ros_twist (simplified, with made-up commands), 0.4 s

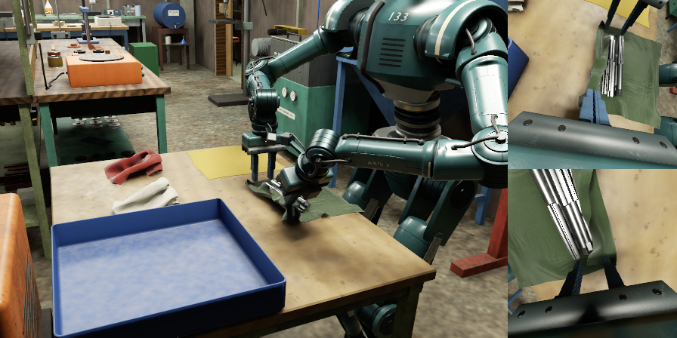R 381 -105 33, 1 -1 -100, 100 1 1, 36. L 404 104 60, -1 -62 -79, -100 -5 5, 1. Base. Camera 873 958 518, -37 -85 -37, -92 40 2

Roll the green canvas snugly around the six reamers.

right_twist: {linear: {x: -0.001, y: -0.004, z: -0.025}, angular: {x: 0.01, y: -0.01, z: 0.00}}
right_gripper: {position: 0.036}
left_twist: {linear: {x: 0.000, y: 0.000, z: 0.000}, angular: {x: 0.00, y: 0.00, z: 0.00}}
left_gripper: {position: 0.000}
cmd_vel: {linear: {x: 0.000, y: 0.000}, angular: {z: 0.000}}
